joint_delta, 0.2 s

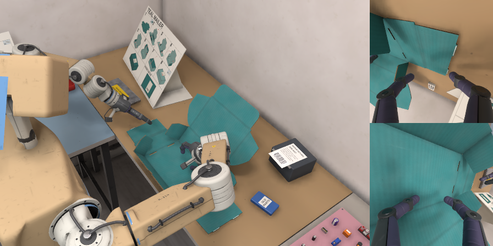R joints 98 13 -115 69 -33 26 71, 504 -17 36, 6 59 -81, -2 81 59, 50, tips 0 -33 145, 0 34 147. L joints 83 62 -92 117 -38 -21 47, 484 241 55, 58 -40 -71, 8 90 -44, 73, tips 0 45 145, 0 -44 147. Torso joints 418. Base. Camera -59 -659 1019, 47 56 -68, 78 -62 3

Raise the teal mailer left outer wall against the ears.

R489501498498505498497520t500480502i500501500 L505479503508469451576501t500501500i500500500 B500500500
